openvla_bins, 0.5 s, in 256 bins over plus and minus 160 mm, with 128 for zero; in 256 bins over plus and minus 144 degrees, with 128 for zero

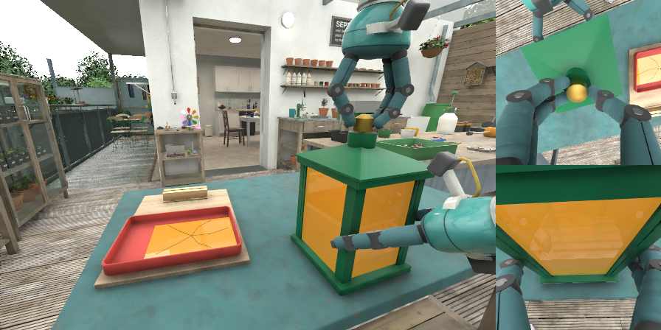R 207 105 328, -28 34 90, 94 -10 33, 126, tips 0 -78 144, 12 76 145, -12 71 146. L 183 -75 334, 0 96 29, -100 -2 5, 22, tips 0 20 145, 12 -19 146, -12 -19 147. Base. Head 29 16. Camera 278, 0 -96 -28

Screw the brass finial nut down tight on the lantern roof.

128 128 128 128 128 128 241 128 128 128 128 128 128 128 128 128 128 128 129 128 168 140 5 128 106 116 128 146 121 128 146 120 128 128 128 128 128
